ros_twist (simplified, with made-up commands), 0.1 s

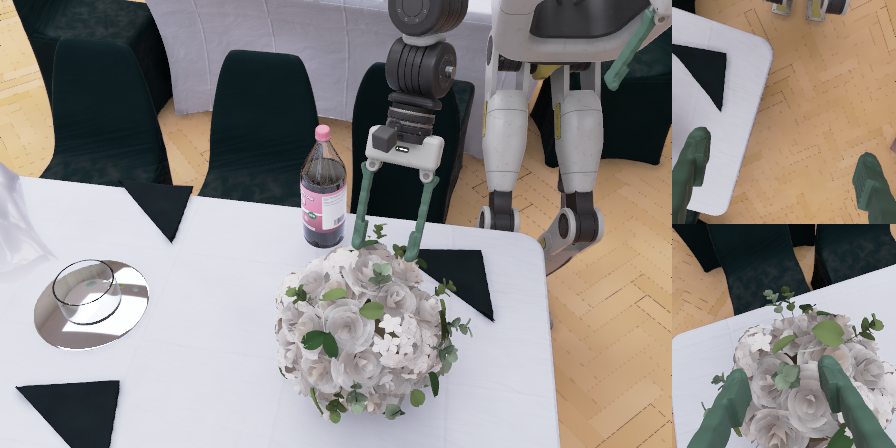R 670 -452 359, 52 -17 -84, -30 -95 0, 60. L 432 -28 478, 0 0 -100, 0 100 0, 124. Camera 1294 -520 1049, -69 0 -72, -1 100 0

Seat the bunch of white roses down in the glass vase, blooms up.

right_twist: {linear: {x: 0.031, y: -0.019, z: -0.082}, angular: {x: 0.00, y: 0.00, z: 0.00}}
right_gripper: {position: 0.060}
left_twist: {linear: {x: 0.000, y: 0.000, z: 0.000}, angular: {x: 0.00, y: 0.00, z: 0.00}}
left_gripper: {position: 0.124}
